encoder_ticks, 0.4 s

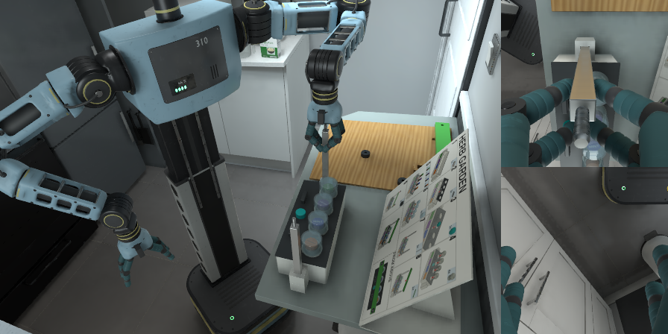R joints -10 83 -50 128 -141 52 149, 212 -320 -6, 0 0 -100, 0 100 0, 112, tips 19 -66 131, 19 66 131, -19 66 131, -19 -66 131. L joints 80 64 -87 128 -96 88 97, 373 206 216, -1 -1 -100, 84 55 -1, 9, tips 19 12 131, 19 -14 131, -19 -4 128, -19 6 128. Torso joints 906. Base. Camera 906 -324 761, -68 38 -62, 57 81 -14
1934,2996,1478,3503,439,2643,3744,112,19,-66,131,19,66,131,-19,66,131,-19,-66,131,2959,2772,1061,3503,952,3049,3155,9,19,12,131,19,-14,131,-19,-4,128,-19,6,128,906,0,0,2048

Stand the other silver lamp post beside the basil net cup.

1934,2996,1478,3503,439,2643,3744,112,19,-66,131,19,66,131,-19,66,131,-19,-66,131,2954,2774,1059,3503,946,3046,3155,0,19,-8,121,19,18,112,-19,18,114,-19,-15,115,906,0,0,2048
